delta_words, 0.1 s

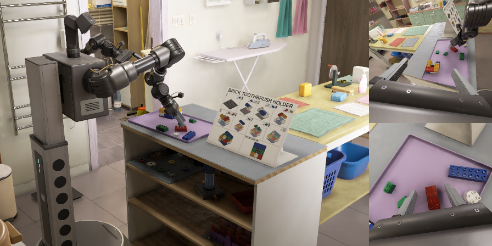R -9 817 2318, 57 82 -3, -5 0 -100, 69. L -273 579 2614, 84 44 -30, -49 42 -76, 110. Base. Camera 870, 0 33 94, 100 0 0

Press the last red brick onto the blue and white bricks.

R right 0 tipaway 0 L right 0 B500500500
